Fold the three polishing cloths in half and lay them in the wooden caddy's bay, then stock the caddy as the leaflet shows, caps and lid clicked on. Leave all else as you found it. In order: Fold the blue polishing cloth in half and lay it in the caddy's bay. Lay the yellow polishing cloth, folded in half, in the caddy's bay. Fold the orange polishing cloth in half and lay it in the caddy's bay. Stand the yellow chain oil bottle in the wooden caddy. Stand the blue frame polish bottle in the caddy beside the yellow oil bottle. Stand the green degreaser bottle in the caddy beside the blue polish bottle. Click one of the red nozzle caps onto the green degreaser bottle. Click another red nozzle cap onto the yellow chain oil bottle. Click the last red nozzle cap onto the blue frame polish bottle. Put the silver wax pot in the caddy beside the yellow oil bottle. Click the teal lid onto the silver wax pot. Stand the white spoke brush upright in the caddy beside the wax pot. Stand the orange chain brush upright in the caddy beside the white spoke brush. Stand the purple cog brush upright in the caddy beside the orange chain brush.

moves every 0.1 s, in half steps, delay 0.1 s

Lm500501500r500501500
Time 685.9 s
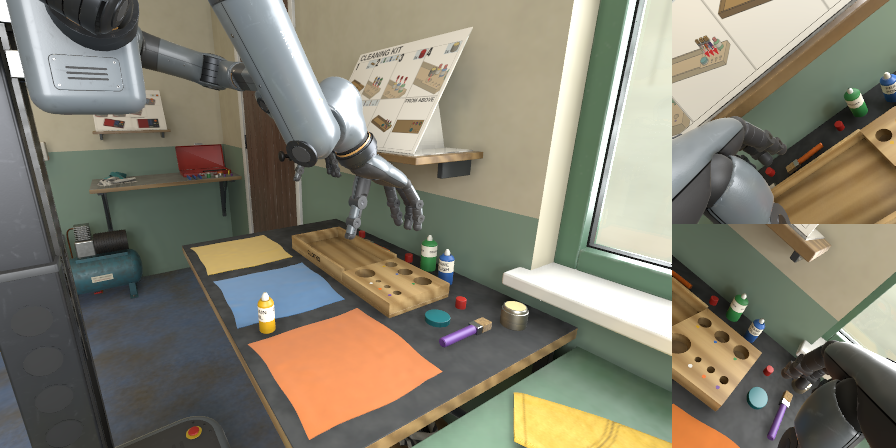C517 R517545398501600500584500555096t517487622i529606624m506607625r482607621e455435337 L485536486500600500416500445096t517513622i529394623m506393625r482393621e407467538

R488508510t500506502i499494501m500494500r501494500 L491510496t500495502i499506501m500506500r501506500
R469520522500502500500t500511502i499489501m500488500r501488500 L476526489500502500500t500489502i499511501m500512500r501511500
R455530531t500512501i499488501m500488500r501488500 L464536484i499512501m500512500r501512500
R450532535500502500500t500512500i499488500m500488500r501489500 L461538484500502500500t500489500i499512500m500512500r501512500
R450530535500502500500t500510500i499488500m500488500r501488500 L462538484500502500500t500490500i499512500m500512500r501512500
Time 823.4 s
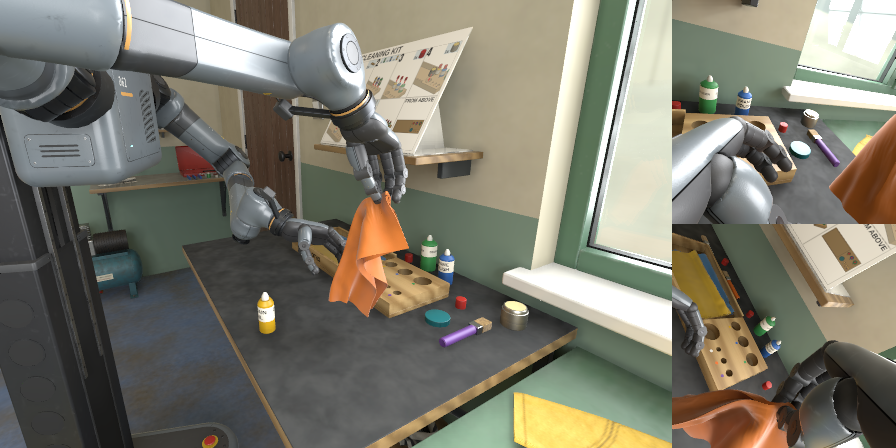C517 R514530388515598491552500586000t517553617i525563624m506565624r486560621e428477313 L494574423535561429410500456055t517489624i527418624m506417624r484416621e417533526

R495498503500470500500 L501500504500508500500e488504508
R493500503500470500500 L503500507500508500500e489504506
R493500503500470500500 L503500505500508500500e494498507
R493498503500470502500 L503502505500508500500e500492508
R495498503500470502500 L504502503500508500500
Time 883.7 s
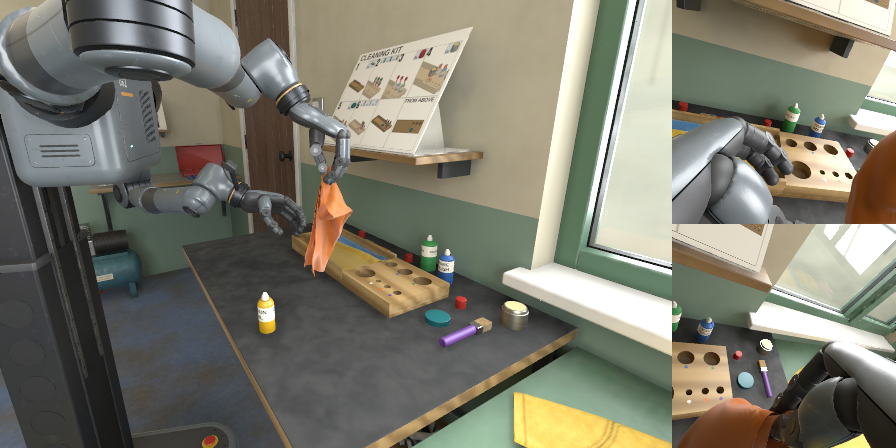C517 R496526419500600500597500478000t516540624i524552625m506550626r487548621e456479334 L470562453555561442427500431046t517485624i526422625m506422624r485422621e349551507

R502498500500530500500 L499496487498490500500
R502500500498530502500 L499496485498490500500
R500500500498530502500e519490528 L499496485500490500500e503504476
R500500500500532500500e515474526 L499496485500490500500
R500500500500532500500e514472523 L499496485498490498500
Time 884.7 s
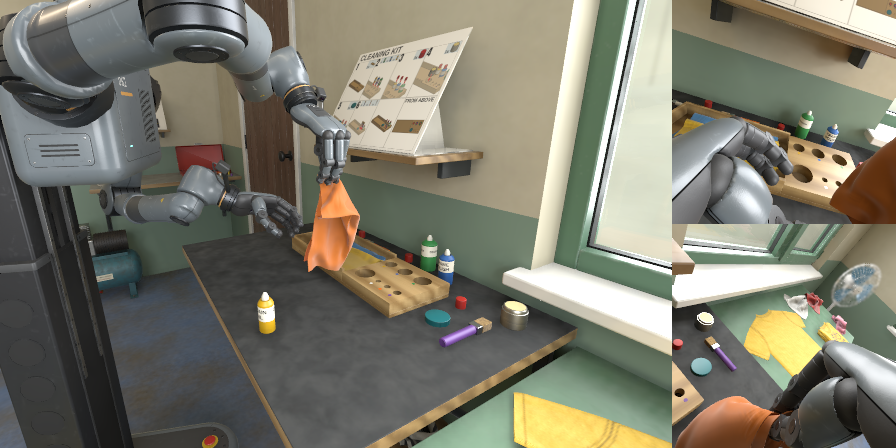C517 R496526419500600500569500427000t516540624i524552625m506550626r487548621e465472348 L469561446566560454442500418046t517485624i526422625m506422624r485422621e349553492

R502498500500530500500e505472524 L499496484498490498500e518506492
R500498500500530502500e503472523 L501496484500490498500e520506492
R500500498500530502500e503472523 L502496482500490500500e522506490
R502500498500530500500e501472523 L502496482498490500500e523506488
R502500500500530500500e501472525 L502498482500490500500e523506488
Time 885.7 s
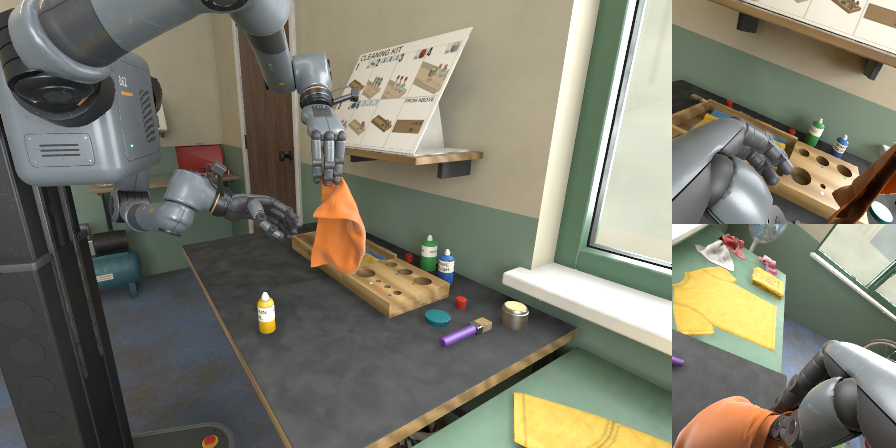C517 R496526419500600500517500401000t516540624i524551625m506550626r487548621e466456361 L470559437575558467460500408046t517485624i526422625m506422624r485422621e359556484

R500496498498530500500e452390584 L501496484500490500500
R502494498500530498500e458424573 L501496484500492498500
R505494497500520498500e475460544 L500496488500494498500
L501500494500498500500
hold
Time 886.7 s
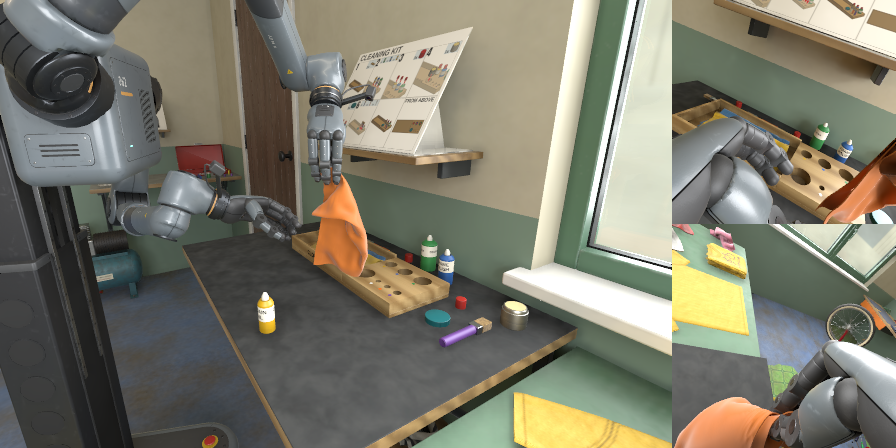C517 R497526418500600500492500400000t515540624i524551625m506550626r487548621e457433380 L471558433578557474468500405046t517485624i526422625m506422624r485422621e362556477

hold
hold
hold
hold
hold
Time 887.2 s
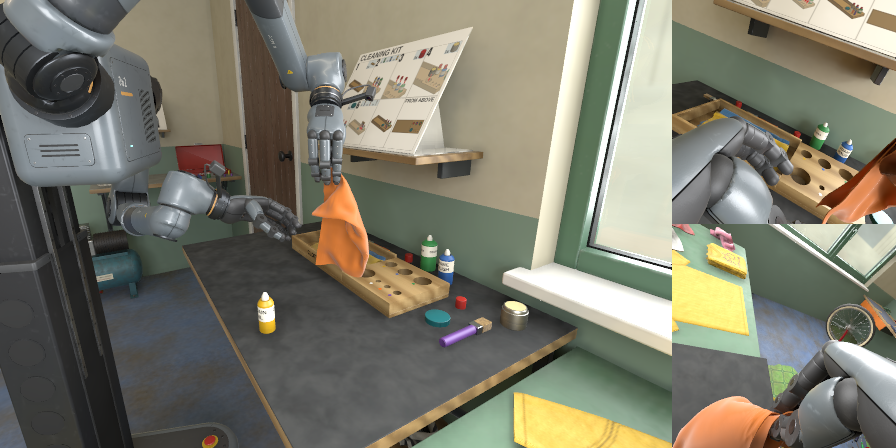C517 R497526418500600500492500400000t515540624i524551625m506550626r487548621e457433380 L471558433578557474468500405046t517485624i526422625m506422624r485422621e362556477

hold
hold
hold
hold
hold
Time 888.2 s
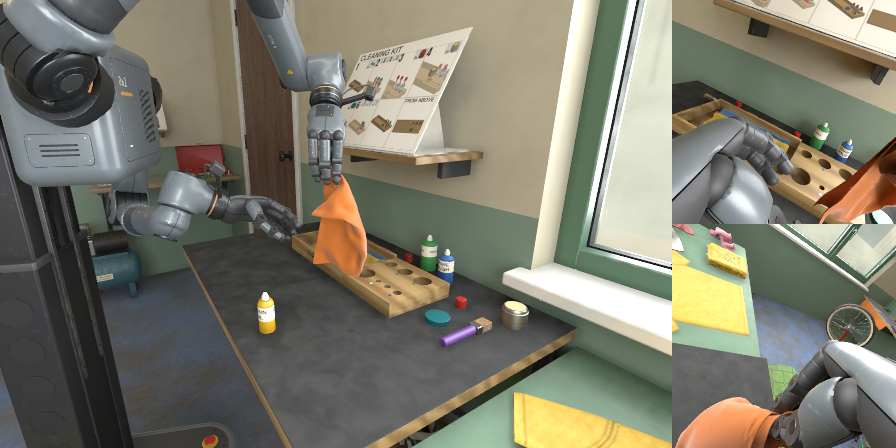C517 R497526418500600500492500400000t515540624i524551625m506550626r487548621e457433380 L471558433578557474468500405046t517485624i526422625m506422624r485422621e362556477

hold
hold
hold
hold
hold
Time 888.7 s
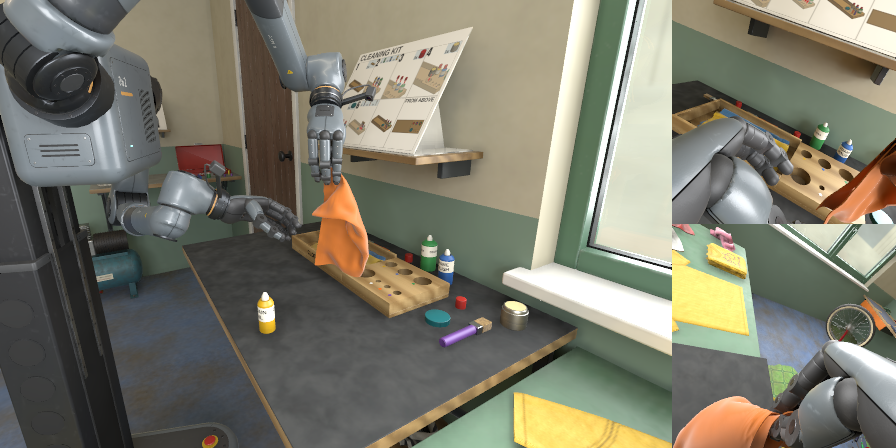C517 R497526418500600500492500400000t515540624i524551625m506550626r487548621e457433380 L471558433578557474468500405046t517485624i526422625m506422624r485422621e362556477

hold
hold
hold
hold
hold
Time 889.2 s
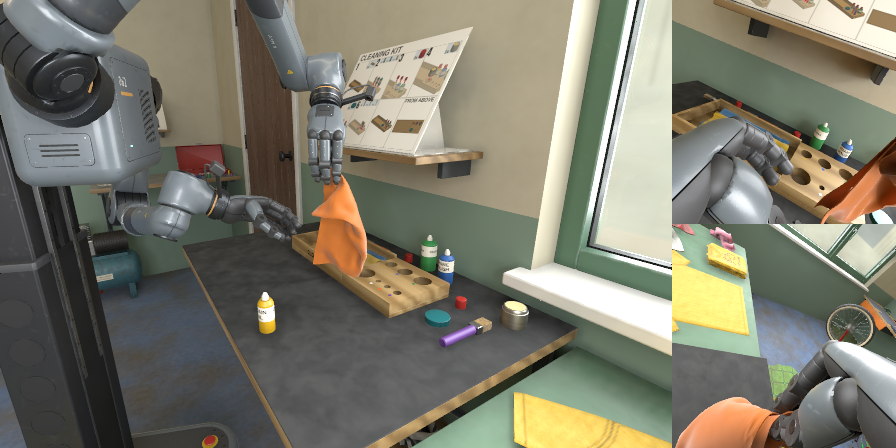C517 R497526418500600500492500400000t515540624i524551625m506550626r487548621e457433380 L471558433578557474468500405046t517485624i526422625m506422624r485422621e362556477

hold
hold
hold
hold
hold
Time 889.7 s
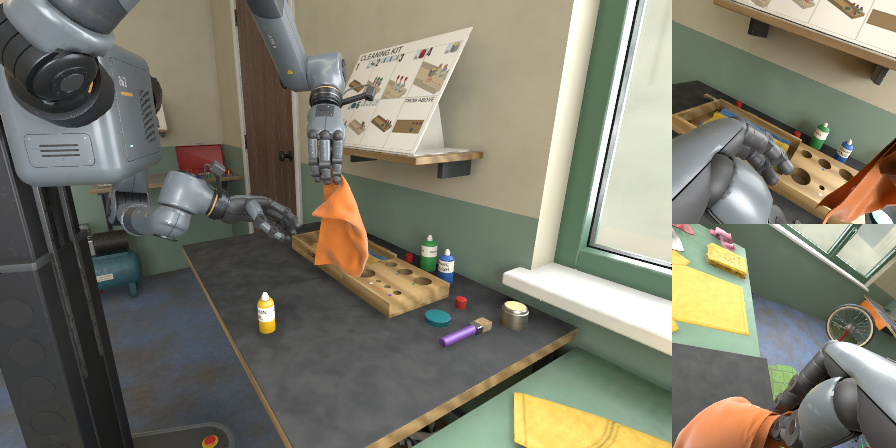C517 R497526418500600500492500400000t515540624i524551625m506550626r487548621e457433380 L471558433578557474468500405046t517485624i526422625m506422624r485422621e362556477

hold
L513504499t500502500i500498500m500498500r500498500
L527510499498498500500e532504503
L533512499498496498500e548508514
L533512501e552508517
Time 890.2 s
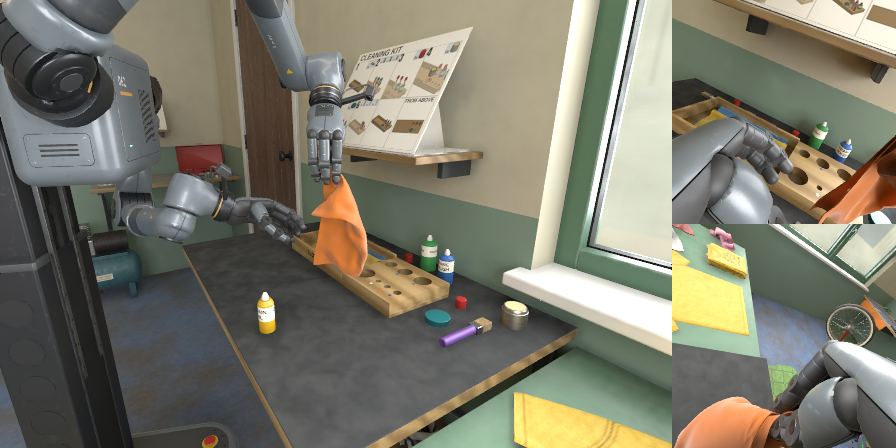C517 R497526418500600500492500400000t515540624i524551625m506550626r487548621e457433380 L474559432578557474469500405049t517486624i527420625m506420624r484420621e365556477

L531510500500498500500e548504514
L529510500500496500500e540500506
L525510497e533500501
L524510495e528500504
R500500500 L522510494e527500506
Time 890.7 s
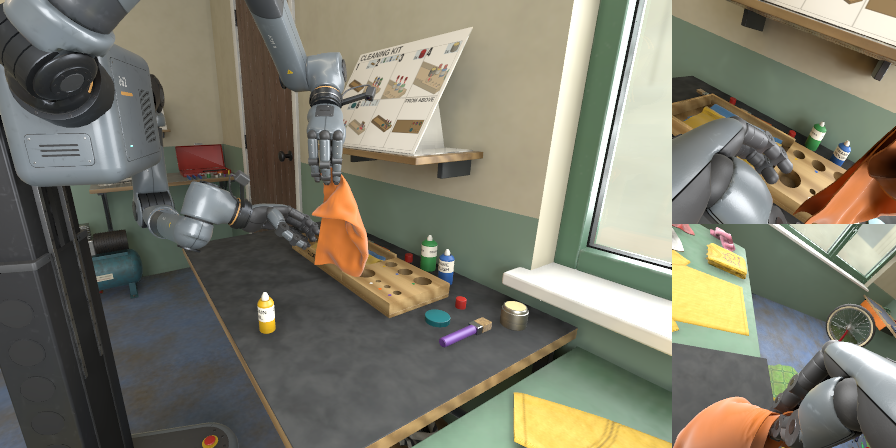C517 R497526418500600500492500400000t515540624i524551625m506550626r487548621e457433380 L483562432579556476471500404050t517487624i527420625m506420624r484420621e377557480

L521510496e529498506
L519510496e527498506
L520508494e527498506
L520510494e527498506
L518508493e525496505
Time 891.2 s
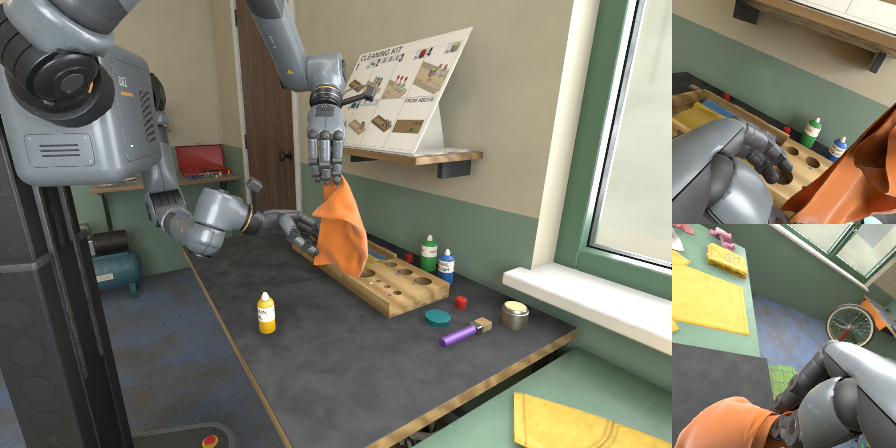C517 R497526418500600500492500400000t515540624i524551625m506550626r487548621e457433380 L488565430579556476471500404050t517487624i527420625m506420624r484420621e385557481

L511506496
hold
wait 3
Lt500499500i500501500r500501500
Lt500494500i500505500m500505500r500505500
hold
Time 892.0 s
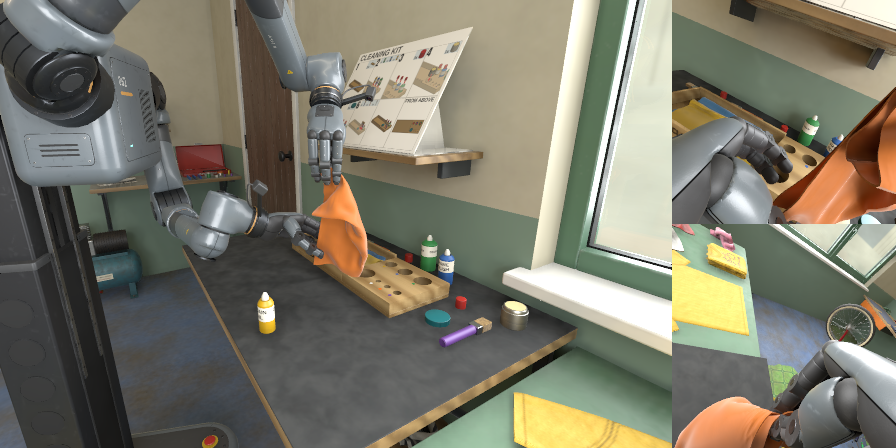C517 R497526418500600500492500400000t515540624i524551625m506550626r487548621e457433380 L490566430579556476471500404050t517487624i527420625m506420624r484420621e388556482

Lt500495500i500505500m500505500r500505500
Lt500496500i500505500m500505500r500505500
Lt500496500i500505500m500505500r500505500
Lt500496500i500505500m500505500r500505500
Lt500496500i500505500m500505500r500505500
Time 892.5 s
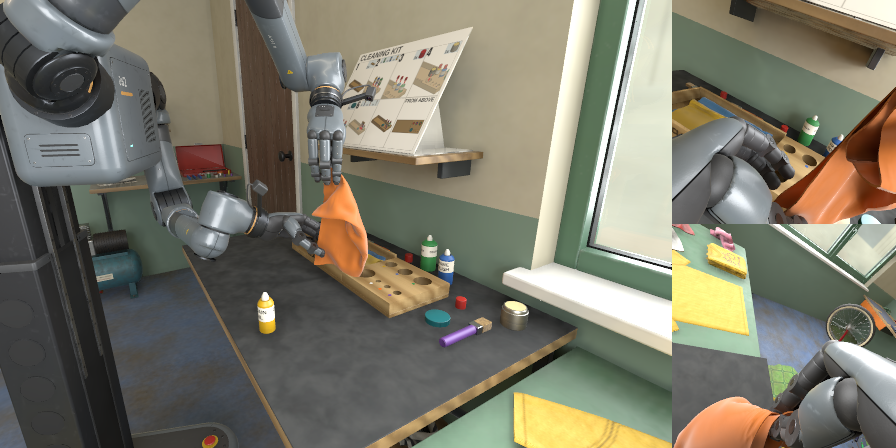C517 R497526418500600500492500400000t515540624i524551625m506550626r487548621e457433380 L490566430579556476471500404034t517479624i526428625m506428624r485428621e388556482

Lt500496500i500505500m500505500r500505500
Lt500496500i499505500m500505500r500505500
Lt500495500i499505500m500505500r500505500
Lt500495500i499506500m500505500r500505500
Lt500495500i499506500m500505500r500505500
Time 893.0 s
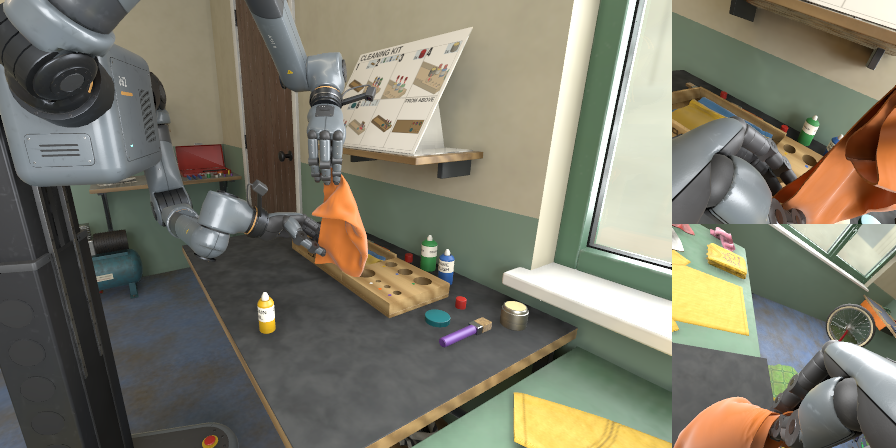C517 R497526418500600500492500400000t515540624i524551625m506550626r487548621e457433380 L490566430579556476471500404020t517473624i525436625m506436625r486436621e388556482

Lt500495500i499506500m500505500r500505500
Lt500495500i499506500m500505500r500505500
Lt500495500i499506500m500505500r500505500
Lt500495500i499507500m500505500r500505500
Lt500495500i499507499m500505500r500505500
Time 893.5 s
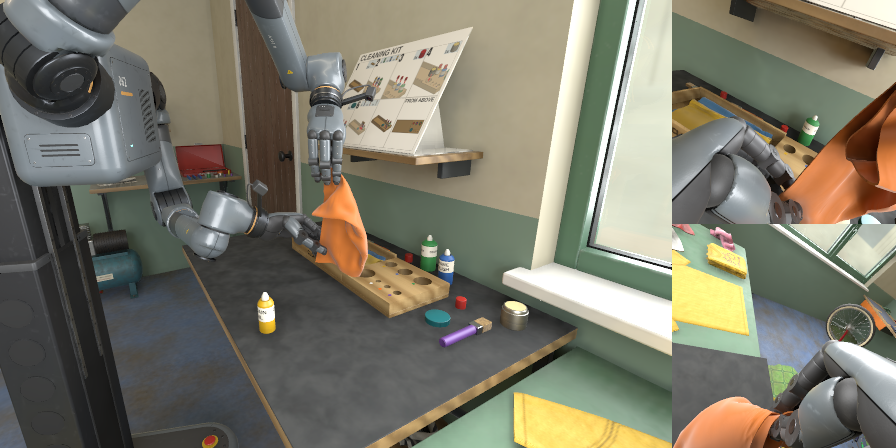C517 R497526418500600500492500400000t515540624i524551625m506550626r487548621e457433380 L490566430579556476471500404004t517465624i524445625m506444625r487444621e388556482

Lt500495500m500505500r500505500
Lt500493499m500506499r500506500
Lt500494499m500502499
Lt502478492i499514495m500507496
Lt505464483i498522490m500511494
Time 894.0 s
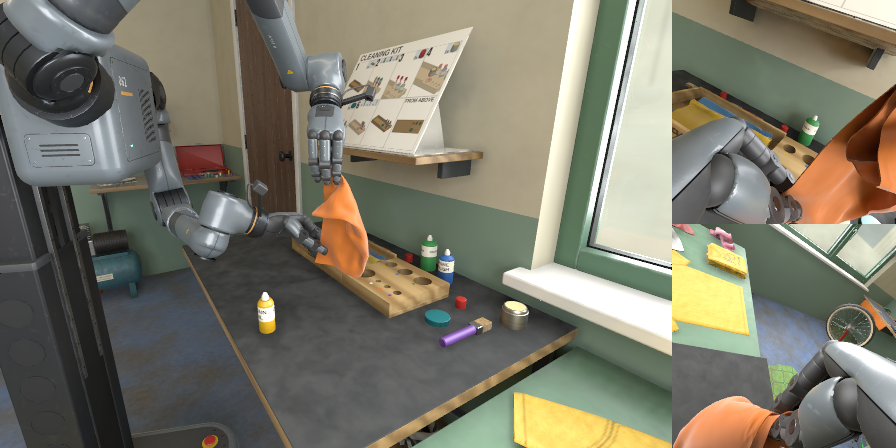C517 R497526418500600500492500400000t515540624i524551625m506550626r487548621e457433380 L490566430579556476471500404000t517465625i524448625m506448626r487452621e388556482

Lt507456476i498527486m500514492
Li498527486
hold
hold
hold
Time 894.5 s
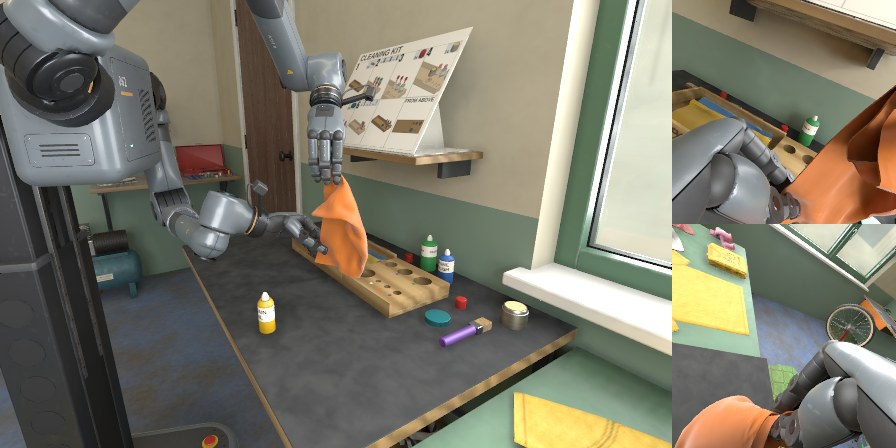C517 R497526418500600500492500400000t515540624i524551625m506550626r487548621e457433380 L490566430579556476471500404000t516462624i524448625m506448625r487453621e388556482

hold
hold
hold
R500500500500498500500 L500500502
R500502500500488500500 L497496505502504502500
R500502500500476500500 L496494511503508507500
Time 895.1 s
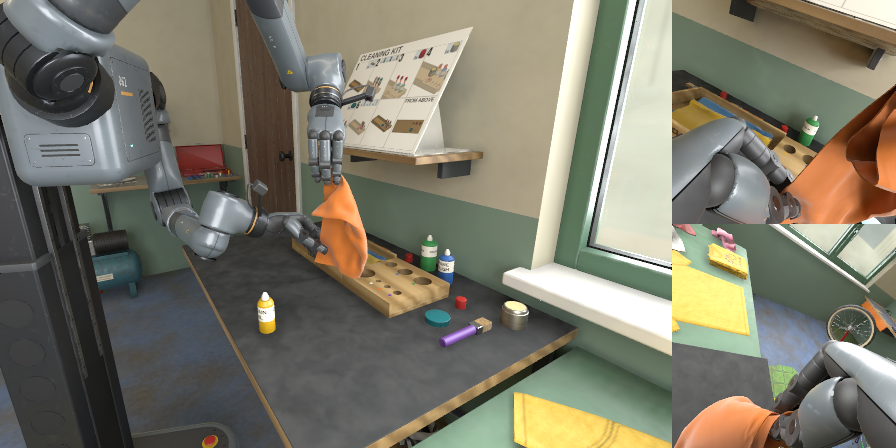C517 R497526418500600500494500400000t515540624i524551625m506550626r487548621e457433380 L490566430579556476471500404000t516462624i524448625m506448625r487453621e388556482

R500502502500470500500 L495492513503510507500
R500502500500470500500 L493492513503510507500
R500504500500470500500 L493494513502510509500
R500504500500470500500 L495494513504510509500
R500504500500470500500e490490488 L495492513505510507500
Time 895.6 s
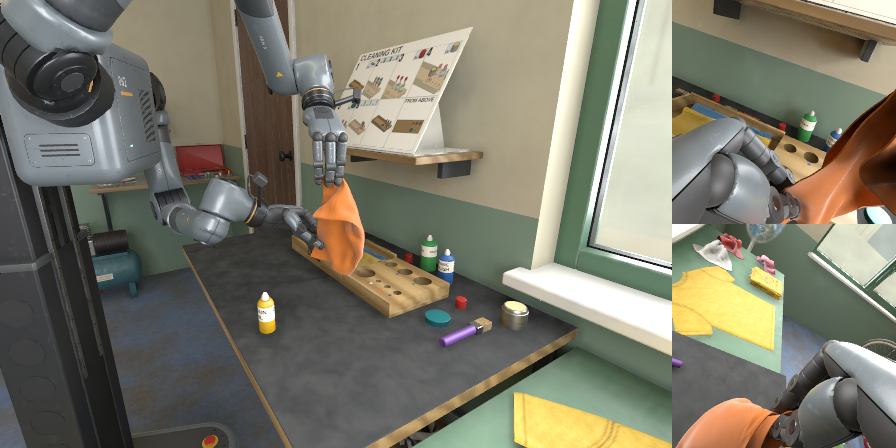C517 R497527418500600500522500402000t515540624i524551625m506550626r487548621e456432377 L489564433572563470462500408000t516462624i524448625m506448625r487453621e386557486

R500502500502470500500 L495494513503510507500
R500504502502470500500 L495494513503508507500e503500523
R502504500500470500500 L495492513505508507500e510498529
R502506500500470500500 L495492515504510509500e505498524
R502506502500470500500 L494494517504510509500
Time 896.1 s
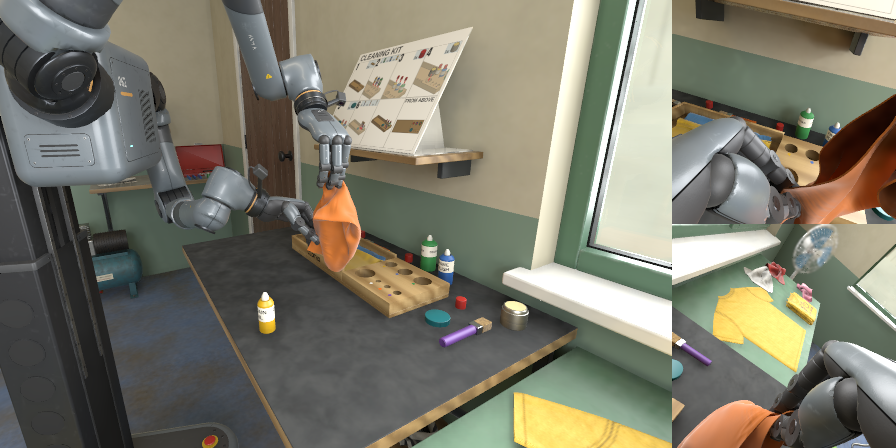C517 R497528418500600500549500413000t515540624i524551625m506550626r487548621e454430373 L487563437565569466453501412000t516462624i524448625m506448625r487453621e386557492

R500508502502470498500t508540477 L494492517504508509500
R502508500505470497500 L494490517506508509500
R502510500505470497500 L494490517506510509500
R502510502505470497500 L494490517506510509500
R501512504504470499500 L494492519508510510500
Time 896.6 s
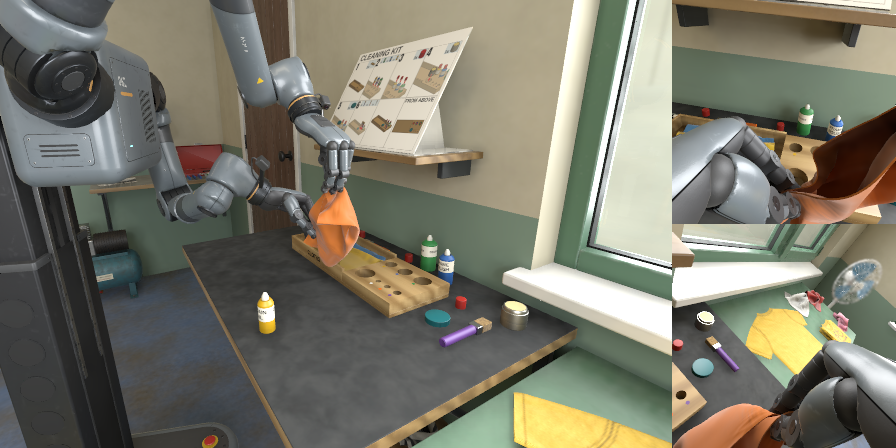C517 R498531419501600503572501430000t515540624i524551625m506550626r487548621e453430367 L485561441555576464445500416000t516462624i524448625m506448625r487453621e386557496

R501512504504470499500e507524458 L494490521508510510500
R502512502505470497500e511536449 L494490521506510509500
R502512500505470497500e509538449 L494490519506510509500
R502512502505470497500e504538450 L494490517508510510500
R502512502505470497500e502538453 L494488519508508510500
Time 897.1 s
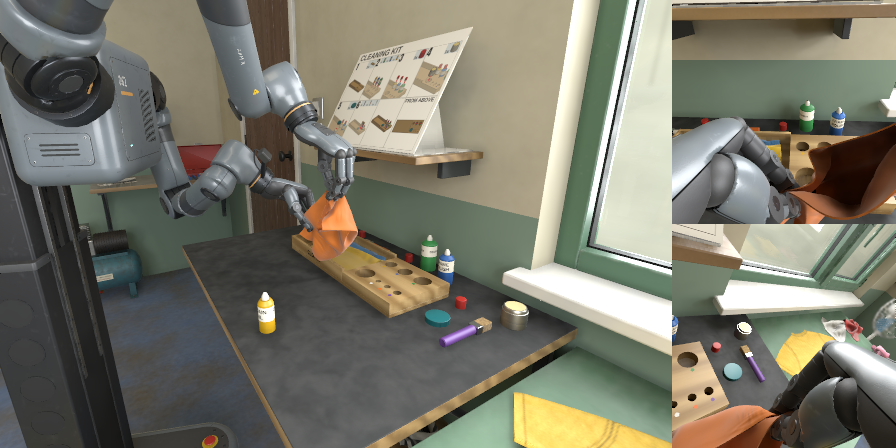C517 R499534420502600506589501454000t515541624i524551625m506551626r487548621e454437355 L483558447544583465437501422000t516462624i524448625m506448625r487453621e386556500

R501514504504470499500e498530461 L496490522508508510500
R503514505504470499500 L494490521506510509500
R501512506505470497500e495526466 L494490521508510510500
R500512508505470495500e496534462 L494488519511510506500
R500514508505470495500e496532469 L494490519511510504500
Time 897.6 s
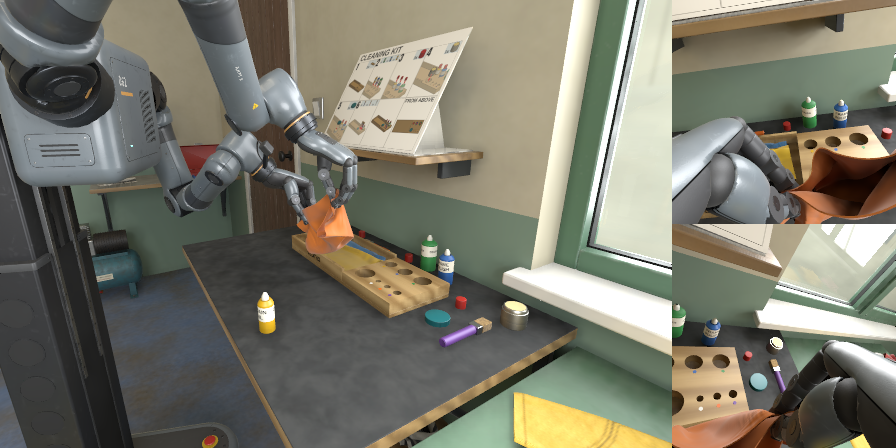C517 R499537422502599510598500481000t515541623i524551625m506551626r487548621e453445345 L481556453534589468431501428000t516462624i524448625m506448625r487453621e388555503

R500516508505470495500 L494490519511510504500
R500516510505470495500e496528473 L494490521513508505500
R500514510505470495500e494534470 L494490521514508503500
R500514510505470495500 L494490519514510503500
R500516510505470495500 L494490519513510505500
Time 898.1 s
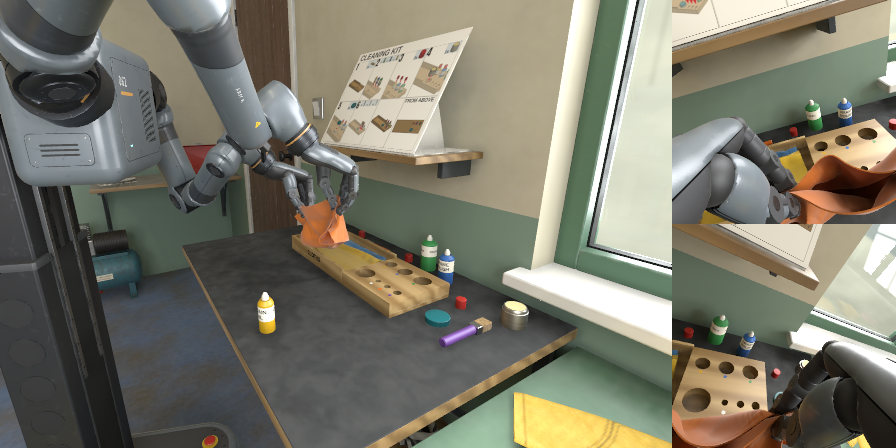C517 R500542424503599515599495509000t514541623i524551625m506551626r487548621e452453337 L479553459528593477424507435000t516462624i524448625m506448625r487453621e389554508

R500516510505470495500 L496490522513508505500
R500514512505470495500 L496490522513508505500
R501514513505470495500 L494490519514510503500e509490526
R500516510505470495500 L494490519512510502500
R500516510505470495500 L494490521513510505500
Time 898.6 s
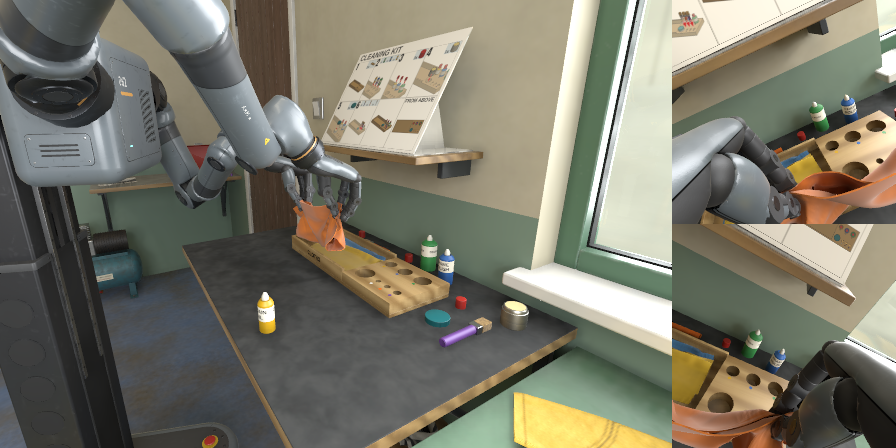C517 R500546428504598519592489537000t514541623i524550625m506551626r487548621e451458334 L478551464523596487418512444000t516462624i524448625m506448625r487453621e392551513

R500514510503472496500 L494490519511508504500
R501508504502484498500 L498494512508504502500
R500502502
L498500500
hold
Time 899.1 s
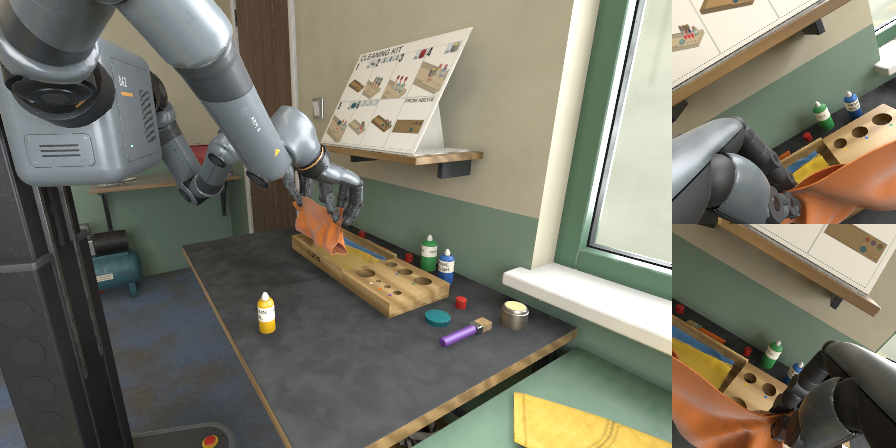C517 R500548429502598522585486551000t514541623i524550625m506551626r487548621e451461332 L477549468521598493416514448000t516462624i524448625m506448625r487453621e393550517

hold
hold
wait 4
R498504518499500496500 L498504520502500498500
R498508538500500492500 L498508540507500497500
R496510546498500489500e533516536 L496510548509500498500
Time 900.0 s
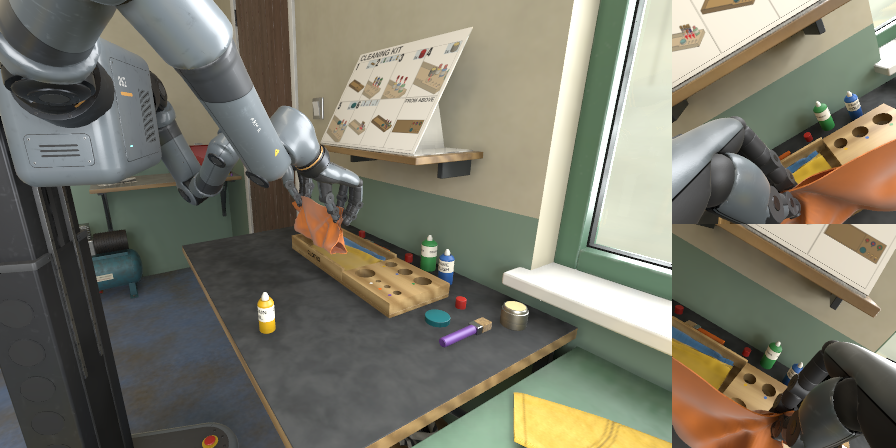C517 R500549430504598522585486551000t514541623i524550625m506551626r487548621e452462333 L477549469521597493416515448000t516462624i524448625m506448625r487453621e391550518

R496510546498500489500e533514539 L496510548509498496500
R497512544500502490500e531518537 L496510546509498496500
R497512542500502490500 L497508544509498496500
R497508542498500489500 L497508544509498498500
R497510542498500489500 L496510546511498498500
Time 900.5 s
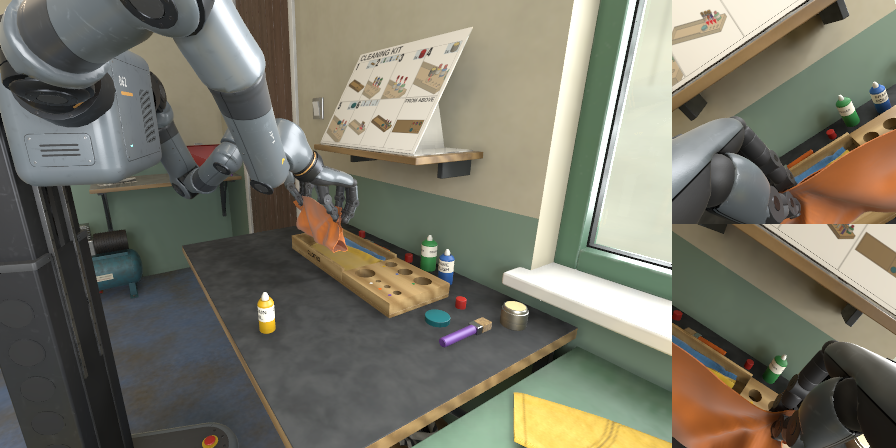C517 R500552443513597520584478550000t514541623i524550625m506551626r487548621e461467343 L476552483525597502417522449000t516462624i524448626m506448625r487453621e383546526

R497510544500502490500 L496510546511500496500e473480531
R499510545500502490500 L495510546509500496500e471478533
R497512544498500489500 L496508546509498496500
R497510542498500489500e520512551 L496508546509498498500
R502510541500502492500 L501510543509498498500
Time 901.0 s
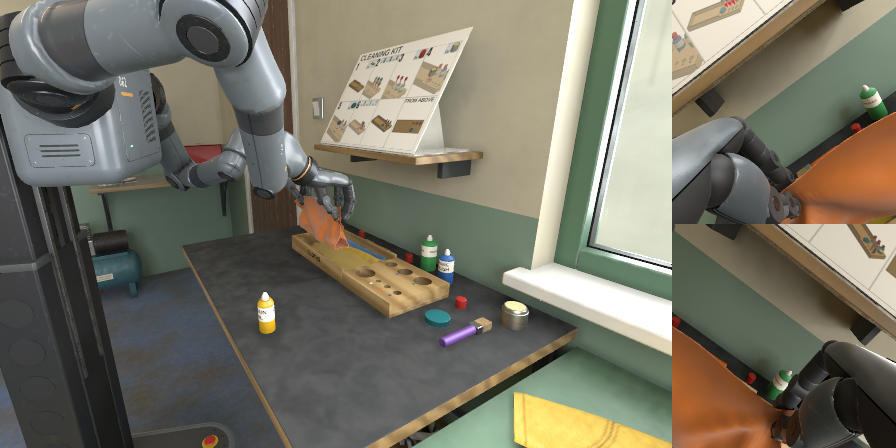C517 R500555455523596519582471550000t514541623i524550625m506551626r487548621e468472355 L475555496527596511418529450000t516462624i524448626m506448625r487453621e376542534

R506510540500502490500 L504512542509498496500
R509512537502500490500 L508512540509500494500
R513510535504500491500 L512510539508500493500
R518510532504500489500 L517508534506500491500
R524510532506500489500 L522510533506498489500
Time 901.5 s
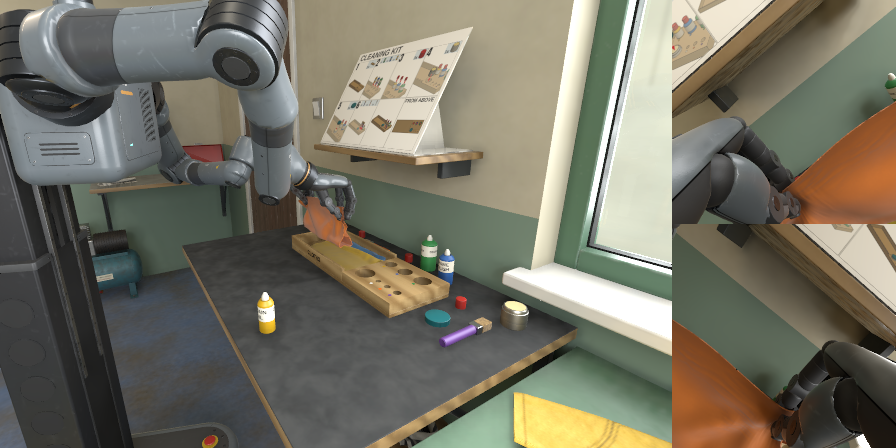C517 R502557466531593519580464548000t514541623i524550625m506551626r487548621e472478366 L477557507531593518420536452000t516462624i524448626m506448625r487453621e370537538

R526510530506500491500e504522527 L526510532506500489500
R527510528506500489500e503520527 L526510530506500489500e499500504
R527510528506500489500e501524525 L526510530506500491500e505494507
R529510528506498489500e501526525 L528510530506500489500e507492508
R527512528506498489500e499526522 L527512528506500489500
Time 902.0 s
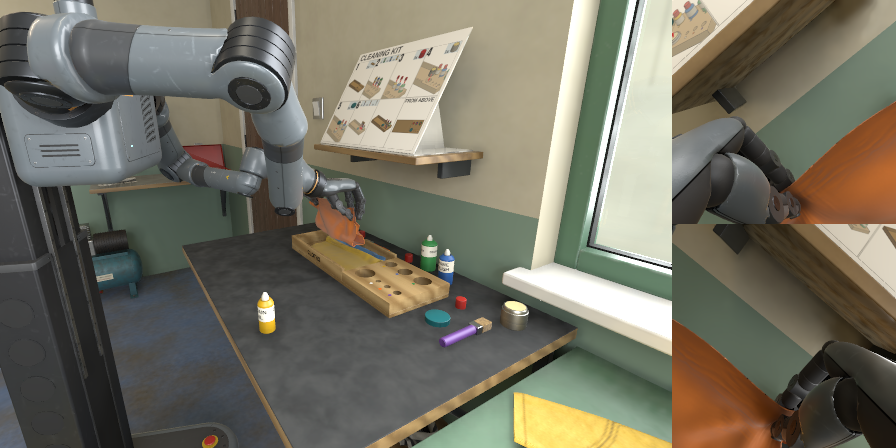C517 R510560474540588524576453546000t514541623i524550625m506551626r487548621e473485373 L485560516540589524424546454000t516462624i524448626m506448625r487453621e370535540

R527512526508500491500e499526524 L525512526506500491500
R526512524508500491500e497528522 L525512526506500491500
R524514521506500491500 L524512523506500491500
R521514519503500495500 L523514519503500495500
R521516517503500496500 L521516517501500496500
